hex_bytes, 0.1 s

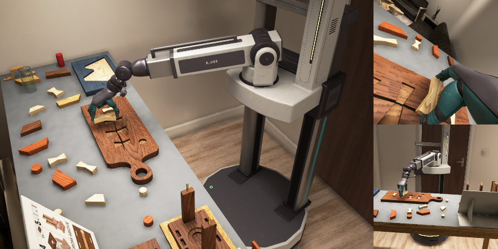R -376 938 1275, 0 100 1, -98 0 -19, 88, tips 15 -4 122, 24 100 120, 7 98 123, -8 29 65, -17 31 56. Base. Camera 1018, -1 61 79, 100 2 0

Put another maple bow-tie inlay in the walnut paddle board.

86078D80C7FF7FF75C36D800800800800800800800800800800800800800800800800800800
